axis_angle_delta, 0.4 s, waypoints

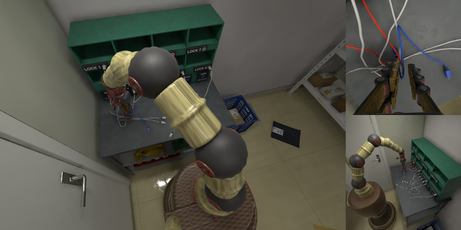R 576 312 916, 4 -3 -100, -47 -88 0, 17. Base. Camera 43 179 1697, 48 -13 -87, -26 -97 0

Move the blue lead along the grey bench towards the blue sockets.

position: 0.0 0.0 -0.9; rotation: 0.41 -0.91 0.09 0.2
base: 0.0 0.0 0.0
